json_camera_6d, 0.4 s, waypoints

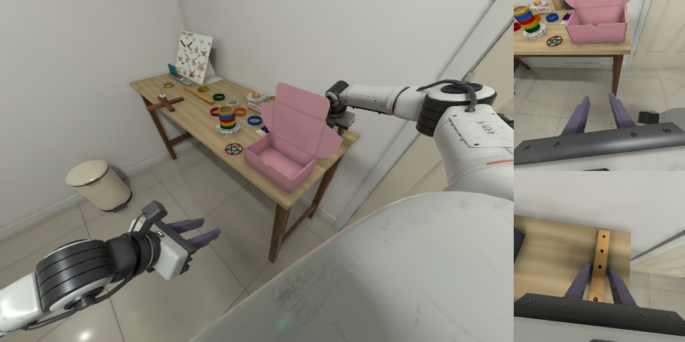R 354 -162 791, 34 37 87, 70 52 -49, 44. L -132 153 455, 36 10 93, 84 40 -37, 46. Base. Head -32 47. Camera 486, 0 -68 -73
{"right": {"position": [0.354, -0.162, 0.791], "rotation": [0.627, -0.774, 0.085, 0.703, 0.516, -0.489], "gripper": 0.044}, "left": {"position": [-0.132, 0.153, 0.455], "rotation": [0.403, -0.913, -0.059, 0.841, 0.395, -0.369], "gripper": 0.046}, "base": [0.000, 0.000, 0.000], "head": [-0.550, 0.818]}

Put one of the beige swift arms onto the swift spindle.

{"right": {"position": [0.355, -0.162, 0.790], "rotation": [0.628, -0.774, 0.085, 0.703, 0.516, -0.490], "gripper": 0.020}, "left": {"position": [-0.131, 0.153, 0.455], "rotation": [0.398, -0.915, -0.059, 0.845, 0.391, -0.365], "gripper": 0.046}, "base": [0.000, 0.000, 0.000], "head": [-0.548, 0.818]}
